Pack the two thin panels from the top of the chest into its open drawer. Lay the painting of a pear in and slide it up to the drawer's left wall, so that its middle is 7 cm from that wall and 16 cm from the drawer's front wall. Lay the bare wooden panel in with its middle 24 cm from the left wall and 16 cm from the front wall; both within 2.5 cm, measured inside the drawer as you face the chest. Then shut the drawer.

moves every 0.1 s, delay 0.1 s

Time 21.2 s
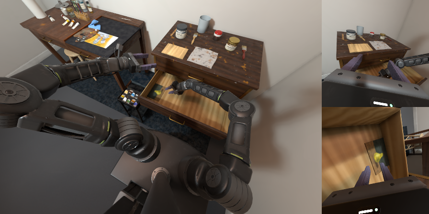C562 R516696388446577535435436540035e593612297 L487613385581531550552505414082e416554276

R532465479499506501500e528467474 L523488520506503517462
R533467478499506500500e526470471 L523490522506503518500
R534468478500506500500 L523493523506503518500
R535469477500506500500 L521495525506504517500
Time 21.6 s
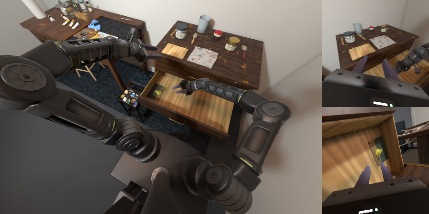C562 R530681379449577539439436546035e605595286 L498608394573548550543525413046e429546283

R537471477499507500500 L520498527506504517500
R538473477499507500500 L520501528506504517500
R539476476500507501500 L520503530506505517500
R539478475500507501500e515483459 L519504531506505517500
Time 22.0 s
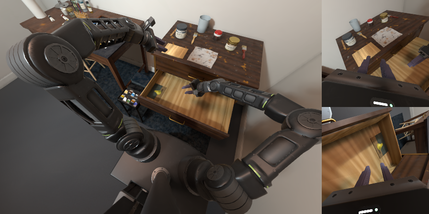C562 R546669369454577545444436553035e613582270 L507607407561562549528542413035e445542294

R541479475499508500500e512484459 L519505532506505518500
R541481475499508500500e508485459 L518505533506505518500
R541483475500508500500e506487458 L518507534506505517500
R542483475500508500500e504489458 L517507534506505517500
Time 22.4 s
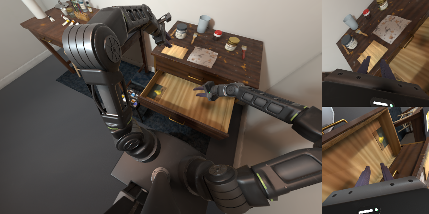C562 R564660359459577550451436559035e618574252 L515610421547573550507553416035e465543306

R542483474500508500500e501490458 L517507535506505517500
R541484475500508500500e499492460 L517507535506505517500
R536485478500507501500 L517510536506505517500
R530487482500506501500 L516514535505504516500
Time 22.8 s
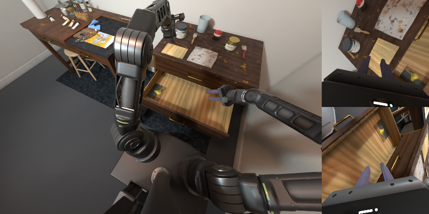C562 R582653348466577555459436565035e618568233 L523613437531579552485558420035e483553319

R517493489 L512523527504503511500
R505497496 L507526517
R500498500500500500500 L502516508
L499504502501500500500
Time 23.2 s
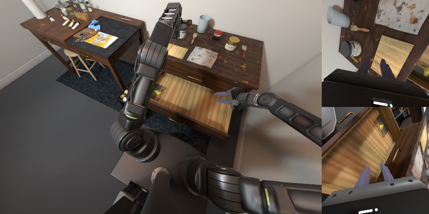C562 R590650343469576556463436567035e617567225 L529623449520581554472558424035e493568330

L498499499
hold
hold
hold
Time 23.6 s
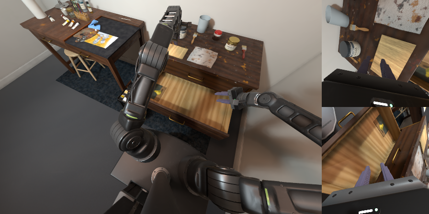C562 R591650343469577556463436567035e617567226 L529624450520581555472559424035e493569330

R498499500 L499498499
L498498499
L498498499
hold
hold
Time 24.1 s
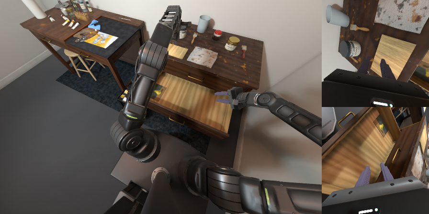C562 R590650343469577556463436567035e617567226 L529624449520581555472559424035e493568330

L500511504
L501522509
R499500500 L501526509
L501521506
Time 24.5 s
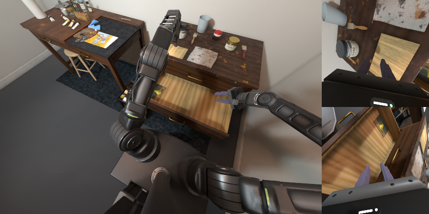C562 R590650343469577556463436567035e617567226 L529630452520581555471558424035e494572332

L500516503
L499511499
L494506491
L491501483
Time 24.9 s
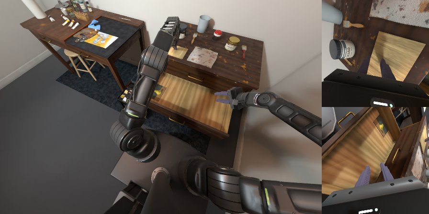C562 R590650343469577556463436567035e617567226 L529637453520581555472559424035e494575334

L489502479
L488502478
L488502477
L488502477
